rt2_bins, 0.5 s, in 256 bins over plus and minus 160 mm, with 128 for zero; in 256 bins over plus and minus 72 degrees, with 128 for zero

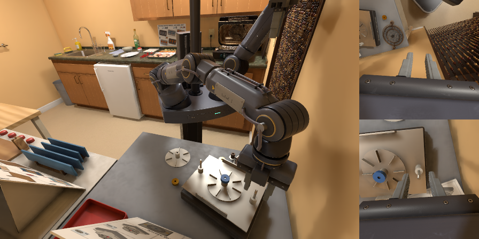R 676 -54 131, 0 0 -100, 80 61 0, 38. L 354 159 453, 0 0 -100, -61 79 0, 24. Base. Camera 884 -286 539, -82 15 -56, 22 97 -6

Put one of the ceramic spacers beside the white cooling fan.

0 128 128 98 128 128 128 166 128 128 128 128 128 128 199 128 128 128
